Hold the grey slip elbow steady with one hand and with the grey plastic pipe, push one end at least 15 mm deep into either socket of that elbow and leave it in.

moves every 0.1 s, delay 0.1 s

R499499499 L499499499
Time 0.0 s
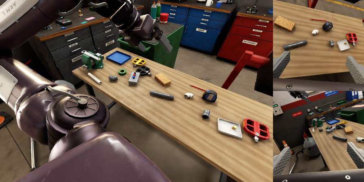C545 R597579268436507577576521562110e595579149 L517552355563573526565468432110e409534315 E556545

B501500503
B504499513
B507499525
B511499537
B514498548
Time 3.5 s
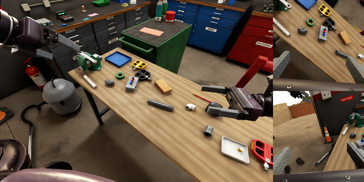C547 R557579318403507524525521595110e625578221 L441552341535573558593468484110e377534245 E520547

hold
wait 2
R497504502500500497497 L501508505500503501497
R494509507499500493491 L503517513501506503490
R491515513499500490500 L505527523501509504500
R489519517499500487484 L507535529501511505483
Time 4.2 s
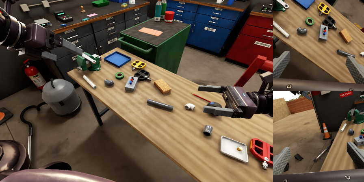C547 R554584323405518524527519594096e625577226 L442561349538575555592473473094e376534251 E520547

R487522519498500484500 L507540531501512506500
R487523520498500483493 L507540531501513506493
R487523519498500483500 L507539531502513506500
R488522518498500484492 L508539531502513506493
R488522519499500484500 L508539531502513506500
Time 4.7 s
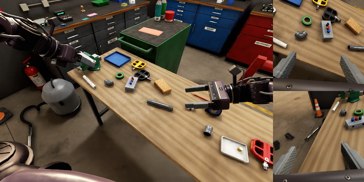C547 R546597333415547522532514594079e622574243 L447584367542578546585483450079e377539270 E520547

R488523519499500483493 L507539532502513506493
R488522519498501483500 L507539532501513506500
R489522519498501484493 L507540531501513506493
R489522519498500484500 L508540530502513506500e525541537
R489523519499500484497 L508539530502513506497e528531535
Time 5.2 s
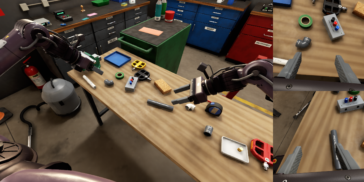C547 R540609343431570520534507594065e614569260 L450604383544582537573492432065e386563293 E520547

R488525521499500484500 L508539530501512506500e531525534
R487528523499500486500 L508538529501510505500e532520531
R487526521499500489500 L507534527501508504500
R489522516499501492500 L506529522501506503500
R493515511500501495500 L504519515502504503500
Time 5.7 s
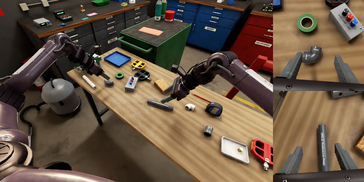C547 R533624356450585518535501594062e599565274 L454626399543585529559499419062e402572307 E520547

R496509506501500497500 L503511509502503502500
R499504502501500498500 L501504504
hold
hold
hold
hold
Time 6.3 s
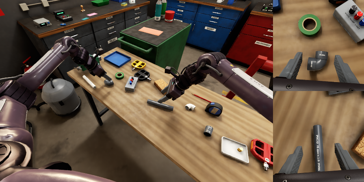C547 R532626357452586518535500594062e596565277 L454628402543585530557500418062e404573310 E520547

R500499498 L501499498
R500499497 L501498497
hold
hold
hold
R504508497500500500484 L508505500499500500490
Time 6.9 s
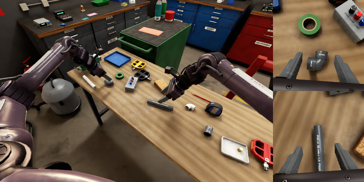C547 R532626357452586518535500593062e596565277 L454628401542585530557500418062e404573309 E520547

R508516495 L514511501
R510521495499501501500 L515515501500501500500
R508521495 L513517501
R505521496 L507518500
R502520497 L503518499
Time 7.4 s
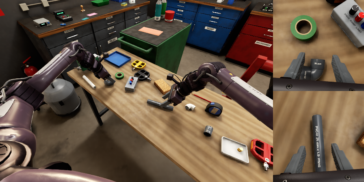C547 R536638355452586518536501593046e598570274 L460638403543586529556499417052e408576312 E520547

R500517498 L500516498
R500513499 L500512498
L501506498
R501501498
hold
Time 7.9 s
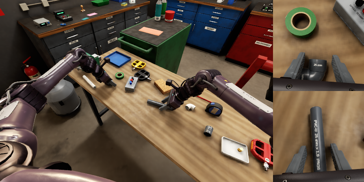C547 R536643355452586518536501593046e597572274 L461643403543586529556500417052e409578311 E520547

R501499498500500500460 L500498498500500500460
R501499499500500500460 L500498498500500500460
R500499499501500500460 L500499499500500500460
hold
R501499498500500500460 L501498498500500500460
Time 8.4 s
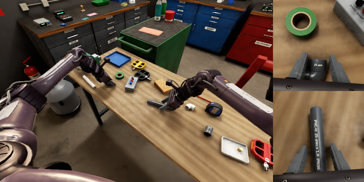C547 R536643355452586518536500593029e597572274 L460643403543586529556499417033e410578311 E520547

R501499498500500500471
hold
L500499498
hold
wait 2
R500495499 L501489498
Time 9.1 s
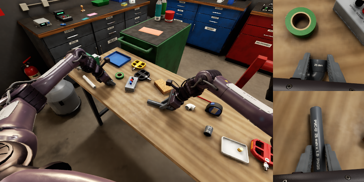C547 R536643355452586518536500593024e597572274 L460643402543586528556499417032e409578311 E520547

R500490499 L502478497501501500500
R500485498 L506466492500504500500
R501481497 L511461486500508500500
R502476497 L520465478500511500500
R502473497500499500500 L528474470500513500500e498490502
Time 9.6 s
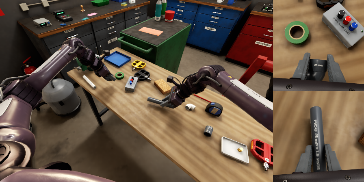C547 R536633355452586519536500593024e599569274 L467625395547585523545500411032e407573312 E520547

R503473495500498500500 L532485465500514500500e495487501
R505473491500497500500 L534494462500513500500e496488502
R509479485500495500500e509484496 L536498461499513500500e499494501
R513485480500494500500e513486492 L536498461500513500500e502495503
R515491478499494500500e513493489 L535498461500513500500e504498503
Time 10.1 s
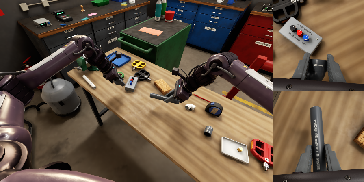C547 R541622348451586515528500596024e605562271 L486623375550586511521500402032e404568311 E520547

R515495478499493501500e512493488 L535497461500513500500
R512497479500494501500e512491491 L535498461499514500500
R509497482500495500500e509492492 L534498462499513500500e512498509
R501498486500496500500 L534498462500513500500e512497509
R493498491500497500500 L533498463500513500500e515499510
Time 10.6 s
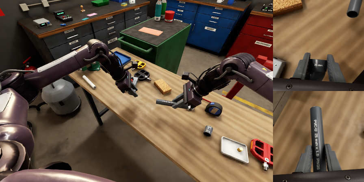C547 R545620340449586510520500598024e611558265 L503622357551586499498500400032e408567314 E520547

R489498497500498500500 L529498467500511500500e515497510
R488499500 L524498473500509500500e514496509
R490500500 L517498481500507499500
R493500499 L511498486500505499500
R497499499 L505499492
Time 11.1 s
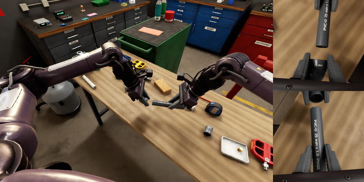C547 R539620340449586509518501598024e609559267 L515622344551586490482500402032e413567318 E520547

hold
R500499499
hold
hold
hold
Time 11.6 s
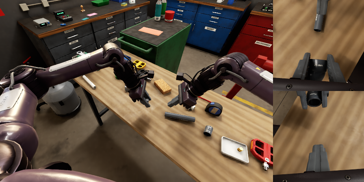C547 R539620340449586509518501598000e609559267 L515622344551586490482500402032e414567318 E520547

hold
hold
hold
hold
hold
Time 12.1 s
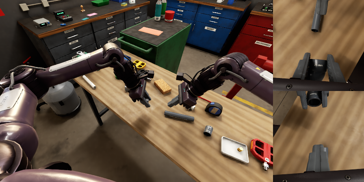C547 R539620340449586509518501598000e609559268 L515622344551586490482500402032e414567318 E520547

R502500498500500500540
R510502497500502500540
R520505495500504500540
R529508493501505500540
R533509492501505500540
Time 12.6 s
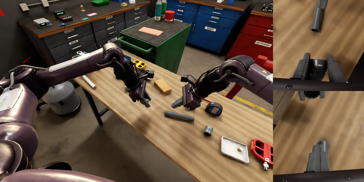C547 R547623338450586512523500597012e613560262 L515622344551585490482500402032e414567318 E520547

R527507493500504500540
R518505496500503500530
R508502498
hold
hold
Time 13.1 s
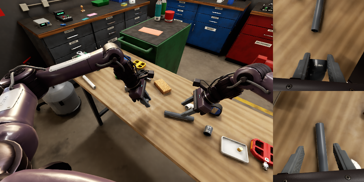C547 R556625337450586514527500596056e617561257 L515622344551586491482500402032e414567318 E520547

hold
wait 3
R502509500500500500490
R505518501
R506522501500499499500
R505522501
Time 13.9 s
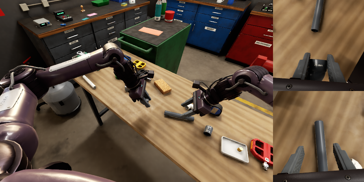C547 R557630338451586514527500596052e616563258 L515622344551586491482500402032e414567318 E520547

R503522499500500500500
R501520499
R500516499
R500513499
R500507499
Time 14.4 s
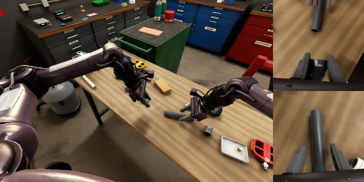C547 R558642338451586513526500596046e615567259 L515622344551586491482500402032e414567318 E520547

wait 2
R500499498500500500460
R500499498500500500460
R500499499500500500460
hold
R499499499500500500462
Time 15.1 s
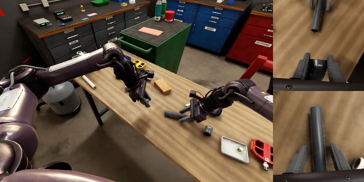C547 R558643338451586513526500596025e614567259 L515622344551586491482500402032e414567318 E520547

hold
hold
hold
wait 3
R499490499
R496480499500499500500
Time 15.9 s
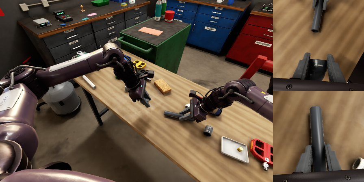C547 R558641338451586513526500596024e615567259 L515622344551586490482500402032e414567318 E520547

R489469499500497500500
R481464500500496500500
R476465501500496500500
R475470501500496500500
R475478501500496500500
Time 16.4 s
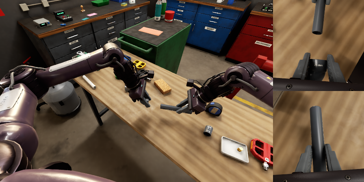C547 R548624338450586510520500598024e612560263 L515622344551586491482500402032e414567318 E520547

R477486502
R481493502500499500500 L500499499
R486497501
R493499500
L500499499
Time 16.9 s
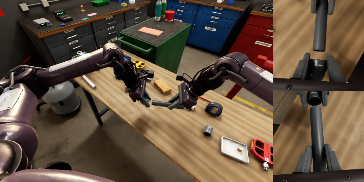C547 R539620340450586509518500598024e609559268 L515622344551586490482500402032e414567318 E520547

hold
hold
hold
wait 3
R498499499507500499500
R495499500514500498500
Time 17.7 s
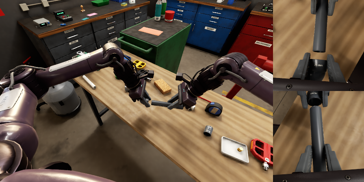C547 R539621340450586510518499598024e610559266 L515622344551586490482500402032e414567318 E520547

R493499500516500497500
R493498500516500497500
R493498501513500498500
R494499500509500499500
R495499500
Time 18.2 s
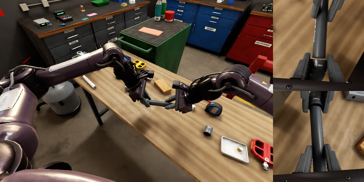C547 R535620341454583533517472594024e614562260 L515622344551586491482500402032e414567318 E520547

R495499500502500500500
hold
hold
hold
R497499499492500502500 L502499498
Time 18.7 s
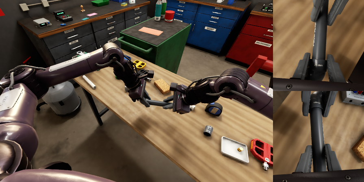C547 R534620341455582535517469594024e614563260 L515622344551586491482500402032e414567318 E520547

R495500500485500504500 L504499498
R493500501483500504500 L504499499499500499500
R492499500483500504500 L505498498
R492499499482500505500 L506498497
R493499498482500505500e475489525
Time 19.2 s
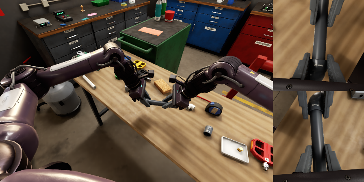C547 R533621341450586511517497598024e605559271 L516622344550586490483499401032e415567318 E520547

R493499499483500504500e473483524
R493499499484500504500e471483522
R494498499486501504500e472486519
R494498499490501503500e477488514
R495499499499500501500e493492504
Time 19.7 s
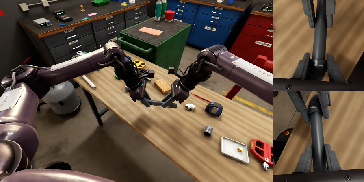C547 R532621341445582485517528594024e593552280 L515623344550586490483498401032e415567318 E520547

R495499499508500499500
R495498499514500499500
R494499499518500499500
R494499500519500498500
R494498500519500498500
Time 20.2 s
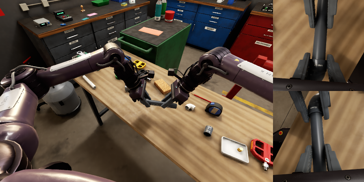C547 R531621341449586502518508598024e604552273 L515622344550586491483499401032e414567318 E520547

R493499500519500498500
R493499500519499498500
R493498500518499498500
R493498500516499499500
R494499500507499501500
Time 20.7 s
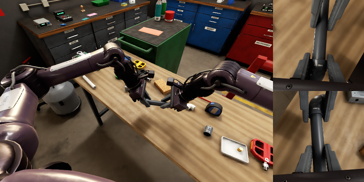C547 R531621342454584530518475595024e612555264 L515622344550586491483499402032e414567318 E520547

R494499500497499502500
R493499500490499503500
R493499500486500504500
R493499499484500505500
R493499499485500505500
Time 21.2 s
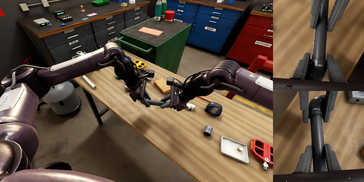C547 R531621342452585519518488598024e608553269 L515622344550586490483498401032e415567318 E520547

R493498499490500503500
hold
hold
hold
R497499498 L504498497
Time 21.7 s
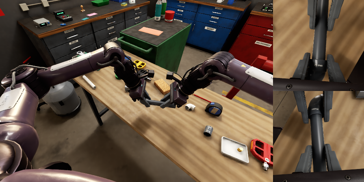C547 R531621342450586509518500598024e605552272 L515622344550586489483498401032e415567319 E520547

R499499498 L502499498
R502500498499500500500 L499499498501501499500
R503500498 L497499499501500500500
R504500498
hold
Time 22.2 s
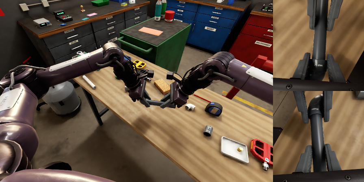C547 R531620341450586509517500598024e605552271 L515622344551586490483498402032e414567318 E520547

hold
R503500499 L499500499
R501500499499501499522 L500500499
hold
L500499499501500501500
R501499499500500500500
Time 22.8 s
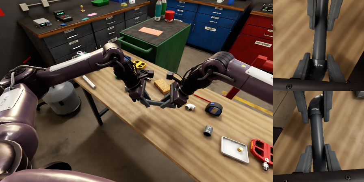C547 R531621341450586509518500598031e605552272 L515622344550586490483499402032e414567318 E520547

hold
hold
R500498498
R500490498
R502479498
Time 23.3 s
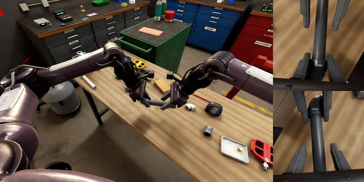C547 R531619341450586509518500598046e605552271 L515622344550586490483499402032e414567318 E520547

R509468497
R516462496 L499499500
R520464495 L493499505500498500500
R521471494 L485499513500495500500
R516479495 L475500522500492500500
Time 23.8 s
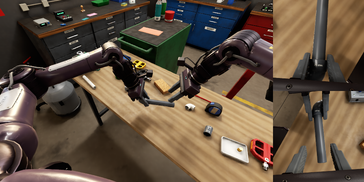C547 R539601340450586509518500598046e609543267 L512622347550586492486499401032e412566317 E520547

R510486497 L467500530500489500500
R504493498 L463500533500488500500
L462500534500488500500
L462500534500488500500
L463500533500488501500
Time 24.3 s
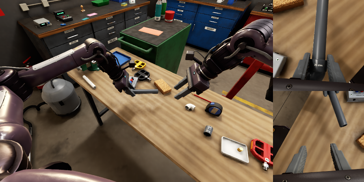C547 R542598339450586509518500598046e610541266 L490622367551586504510498401032e403564312 E520547

L463500533500487501500
R501499499 L462500534500487501500
L463500534500488500500
L463500534500488500500
L462500534501488501500
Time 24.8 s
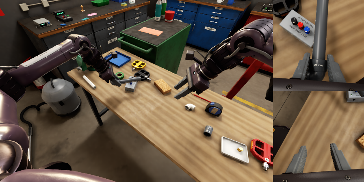C547 R542598340450586509518500598046e610541266 L471623385549586514531497405032e401563310 E520547

L463501532501488501500
L468510527500489501500
L476520521500492500500
L487527512500495500500
L496530503
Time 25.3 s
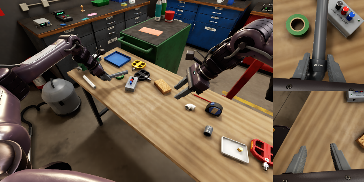C547 R542598339450586509518500598046e610541266 L455633399545587521547497412032e404564312 E520547

L501524499
L501517498
L500512498
L500510498
L501505498
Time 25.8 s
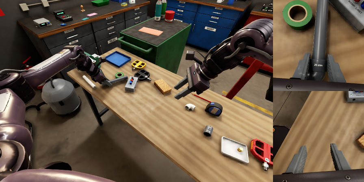C547 R542598339450586509518500598046e610541266 L455642399545587522547497412032e406568312 E520547

hold
hold
hold
L501500498
L501501498500500500516
L500501498
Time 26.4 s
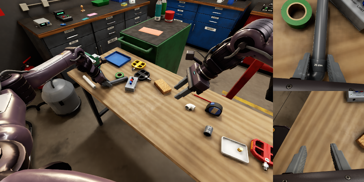C547 R542598339450586509518500598046e610541266 L455643399545587521547497412032e406568312 E520547

hold
hold
L501499499
hold
L501497498
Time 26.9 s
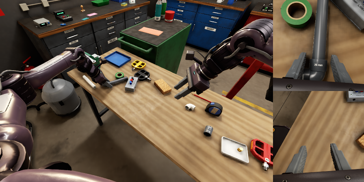C547 R542598339450586509518500598046e610541266 L455643399545587521547497412048e406568312 E520547

L500490498
L500482498
L499473495
L497467491
L495464485
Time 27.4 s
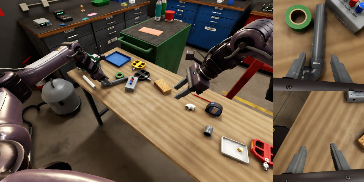C547 R542598339450586509518500598046e610541266 L454630396545587522547497412048e402564310 E520547

L493464481
L493468482
L495474485
L497481489
L498487492
